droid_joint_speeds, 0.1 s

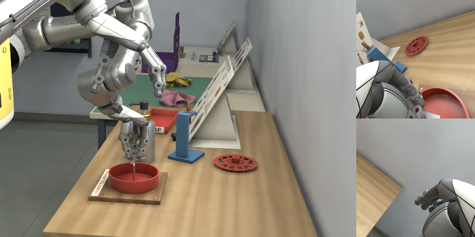R joints 61 85 -20 111 -96 94 -140, 524 -332 361, 0 0 -100, 100 1 0, 104, tips 9 -10 133, 25 112 135, 7 113 135, -11 113 131. L joints 103 23 -94 102 -102 97 -36, 498 -22 105, 0 0 -100, -71 -70 0, 9, tips 16 -36 134, 25 -61 135, 7 -62 135, -11 -56 131. Torso joints 706. Base. Camera 655 -1253 577, -3 96 -29, 100 4 3

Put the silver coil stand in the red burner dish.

[0.00, 0.00, 0.00, 0.00, 0.00, 0.00, 0.00, 0.00, 0.000, 0.000, 0.000, 0.000, 0.000, 0.000, 0.000, 0.000, 0.000, 0.000, 0.000, 0.000, -0.02, -0.02, -0.02, 0.00, -0.02, -0.01, 0.03, 1.00, 0.000, 0.000, 0.000, 0.000, 0.000, 0.000, 0.000, 0.000, 0.000, 0.000, 0.000, 0.000, 0.000, 0.000, 0.000, 0.00]
